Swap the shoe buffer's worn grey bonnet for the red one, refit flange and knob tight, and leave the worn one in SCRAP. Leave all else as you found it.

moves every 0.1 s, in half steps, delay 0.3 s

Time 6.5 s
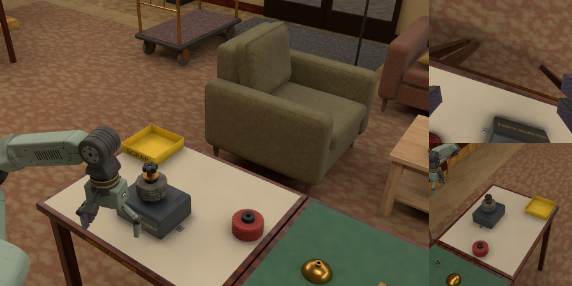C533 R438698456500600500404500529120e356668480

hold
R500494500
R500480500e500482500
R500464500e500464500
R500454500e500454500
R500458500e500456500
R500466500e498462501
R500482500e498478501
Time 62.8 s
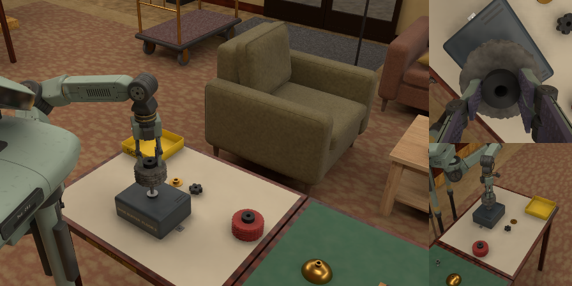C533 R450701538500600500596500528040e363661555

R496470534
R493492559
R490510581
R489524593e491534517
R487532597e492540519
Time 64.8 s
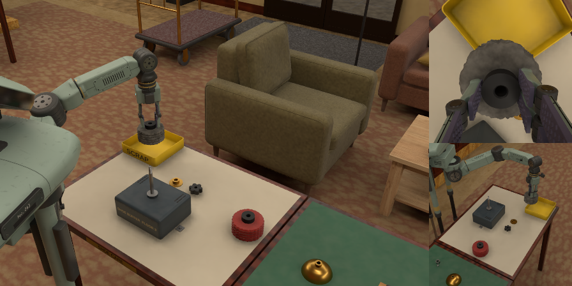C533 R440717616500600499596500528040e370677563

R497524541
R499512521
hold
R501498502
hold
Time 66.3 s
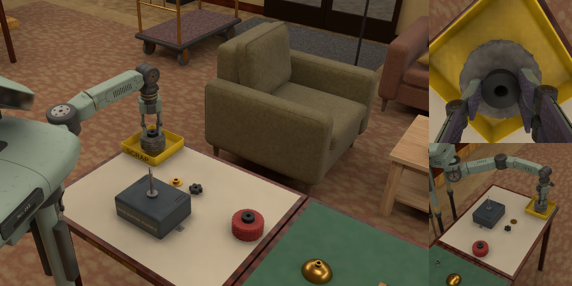C533 R438739634500600500596500528040e379688567

R500502500
hold
hold
R500502500498500501522
hold
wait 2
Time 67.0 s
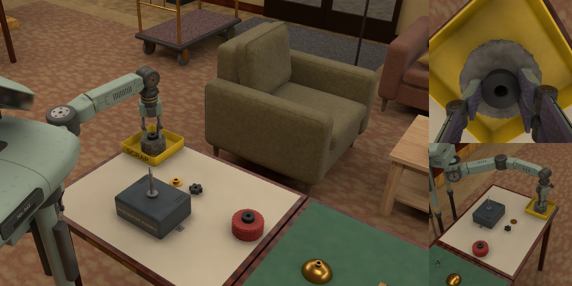C533 R438741634500600500596500528040e378690567

R500500500
hold
R500490500
R500472500
R505460493
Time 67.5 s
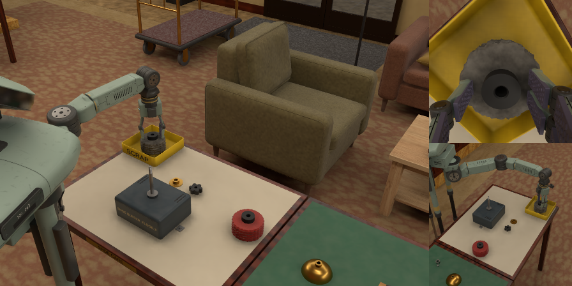C533 R438742634500600500596500528063e379690567

R514462482
R527472463
R545478444
R557486427
R564490416
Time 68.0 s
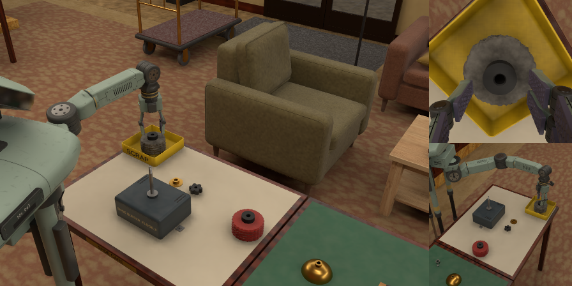C533 R439736633500600500596500528063e379686566

R566492412
R569494410
R571496409
R570498412e526502500
R570498412499500498500
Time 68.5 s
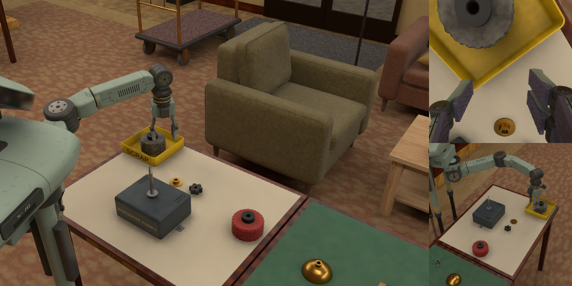C533 R454731613499600500596500528063e378683566

R569500410
R566500412
R571500409
R571500409
R569500410
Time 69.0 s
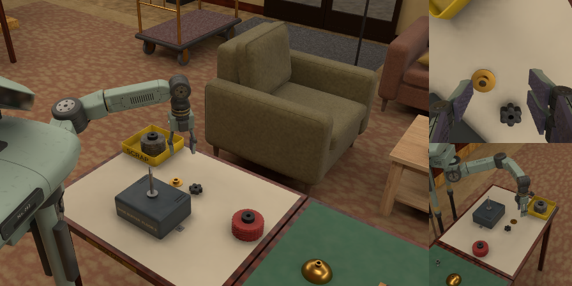C533 R471730592500600500596500528063e386682566

R566500412
R569500413
R570502412
R568504411
R568502411e573504476
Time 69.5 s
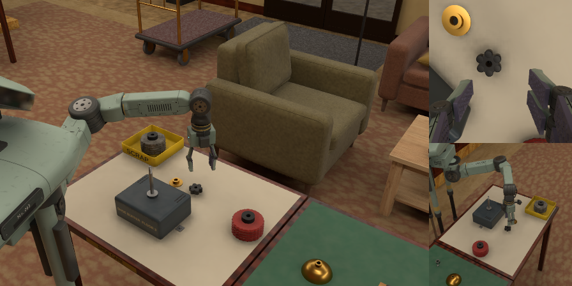C533 R490730565500600500596500528063e401680563

R569502410
R569502413
R567504414
R561502419
R554502430
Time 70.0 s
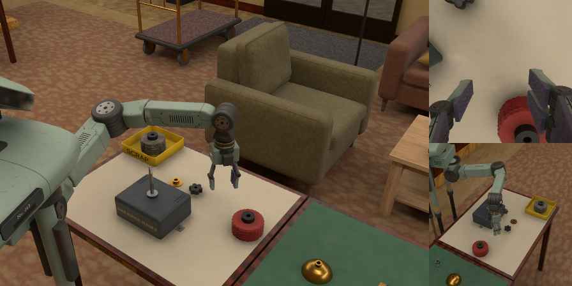C533 R509731541500600500596500528063e421680557

R544502443
R534502456
R520502474
R510502490
R502500499
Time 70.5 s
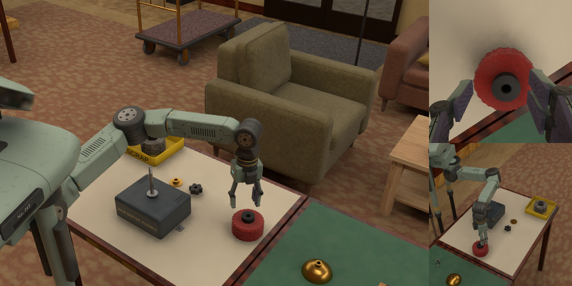C533 R524732521500600500596501528063e438680546

hold
hold
R500518503
R497534505
R497542505
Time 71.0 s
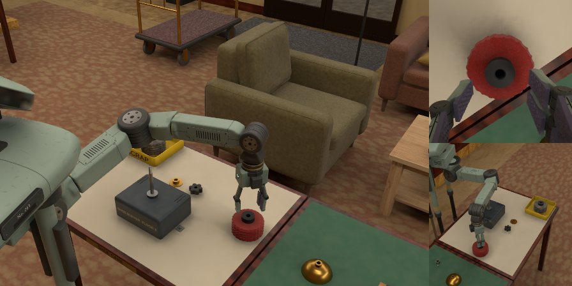C533 R527732518500600500596500528063e441680544

R498536501
R500528500
R500520500
R498512501
R500504500
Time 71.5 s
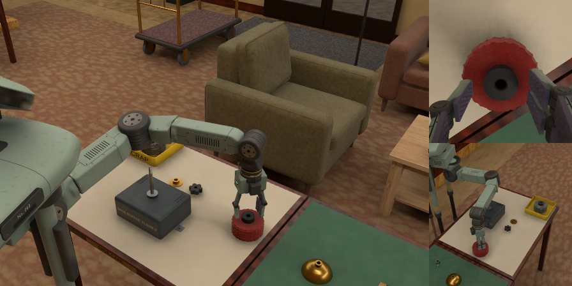C533 R526739518500600500596500528063e440683546

hold
hold
R500500500500500500460
R500500500500500500460
R500500500500500500460
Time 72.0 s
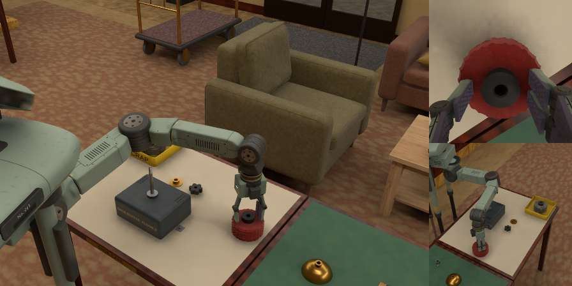C533 R526742518500600500596500528063e440684546

R500500500500500500460
R500500500500500500460
R500500500500500500460
hold
hold
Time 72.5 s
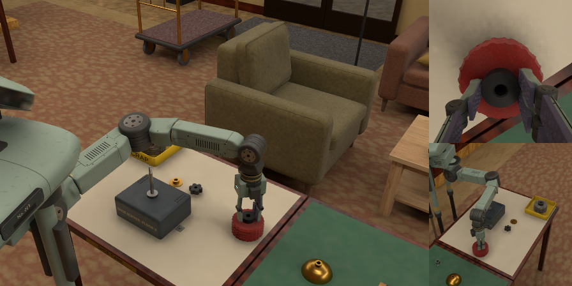C533 R526742518500600500596500528041e440684546

R500496500
R500480500
R498462501
R487448503
R472442507
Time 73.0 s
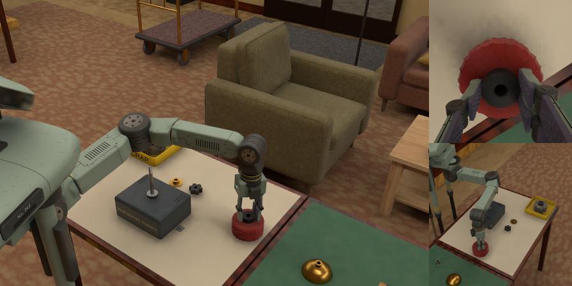C533 R526742518500600500596500528040e440684546

R453434512
R438430515e447470526
R425426518
R421428519
R419430520
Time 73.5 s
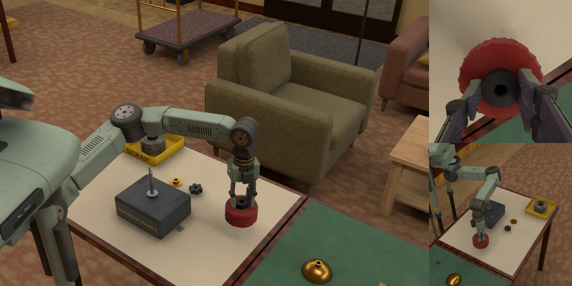C533 R519727520501600500596499528040e435677548

R419432520
R419434520
R416434520
R415436521e427480511
R415438521e428484509
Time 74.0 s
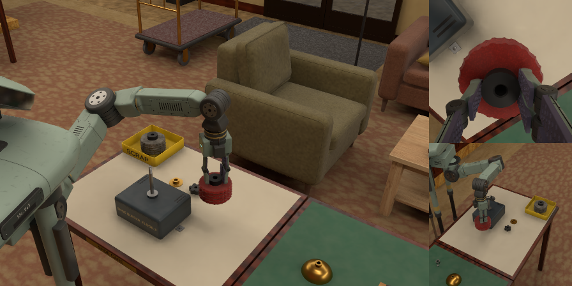C533 R500710525501600500596499528040e417668555

R410440522e425486508
R412444521
R410448522
R409456523
R415470521e430506502
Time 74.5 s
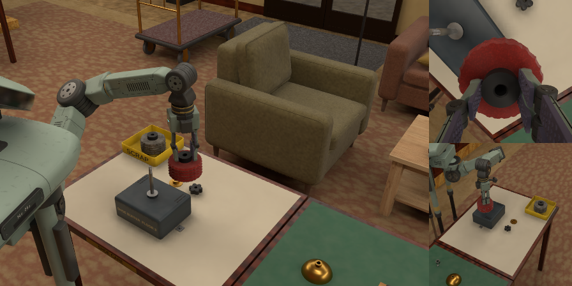C533 R475692531501600500596499528040e396663558

R425486518e438516503
R446508515e448518502
R462524510e453508499
R479528506e462498494
R491524502e477494493
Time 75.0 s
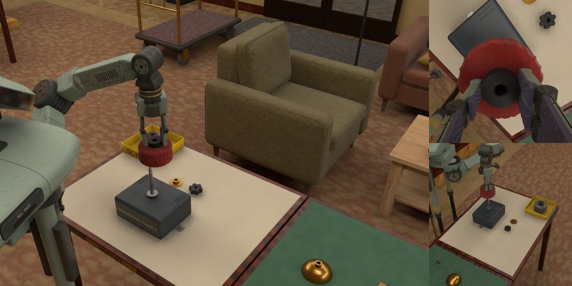C533 R455684536501600500596499528040e377663558

Re488496494
R500502500
hold
hold
R500508500
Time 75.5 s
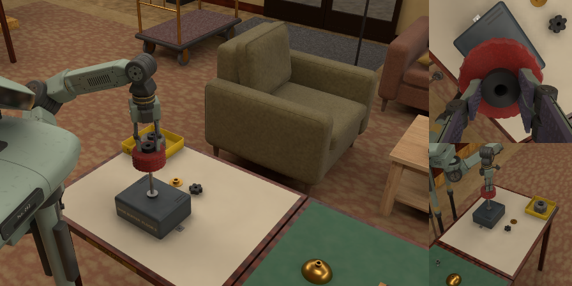C533 R450690538500600500596500528040e368663557

R500516500
R500520500
R500522500
R500534500
R500546500
R500556500
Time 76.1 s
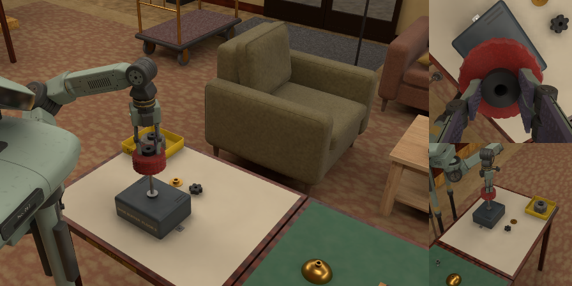C533 R450692538500600500596500528040e368664558

R499560498
R500562500e494534512
R500558500
R500548500
R500536500
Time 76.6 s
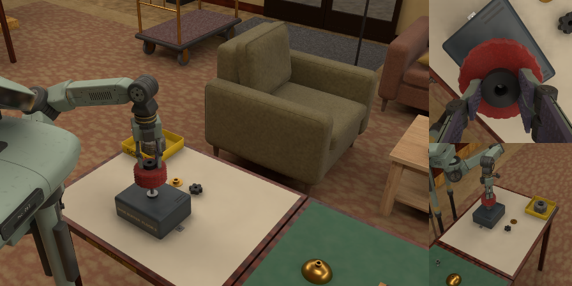C533 R450707537500600500596500528040e366670560

R500524500
R500518500
hold
hold
hold
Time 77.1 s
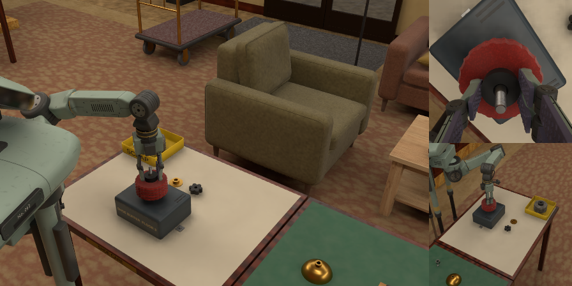C533 R450717538500600500596500528040e365676562

R500502500500500500515
hold
hold
hold
hold
hold
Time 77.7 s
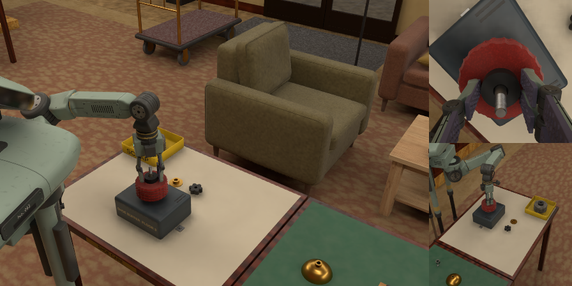C533 R450719537500600500596500528049e365676562

R500488500
R500470500
R500450500
R500432500e509472493
R502432506e511474494
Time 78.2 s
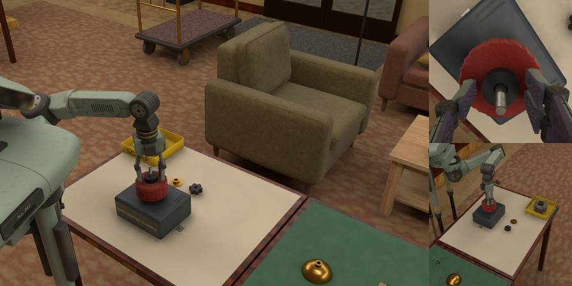C533 R450717537500600500596500528055e365676562

R505446516e511478494
R513466536e512490499
R523484561e518502504
R530504583e520512510
R533526594e520516510
